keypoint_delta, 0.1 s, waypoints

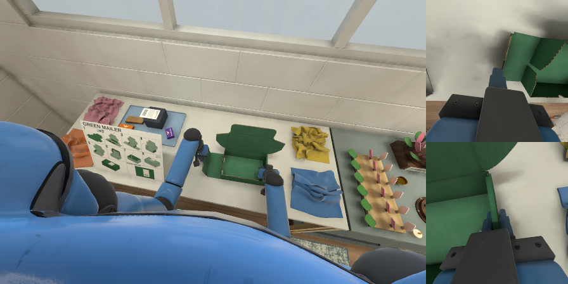R 293 877 333, 14 82 55, 98 -6 -17, 15. L -57 827 375, 13 99 -2, 98 -14 -17, 0. Base. Head 13 60. Camera 906, 0 86 50, 100 0 0

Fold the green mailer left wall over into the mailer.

R500510497505498503497499504 L502505501500500499500500499 B500500501 E499500
